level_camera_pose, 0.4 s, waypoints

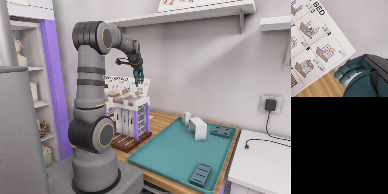R -38 171 929, 2 100 5, 31 -6 95, 41, tips 13 12 105, 20 67 106, 5 66 105. Base. Camera 438, 0 26 97, 100 2 0
R490543482502600505531494595041t500500500i500500500m500500500 B500500500

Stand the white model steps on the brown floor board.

R523550487501599510508490599038t500502500i500498500m500498500
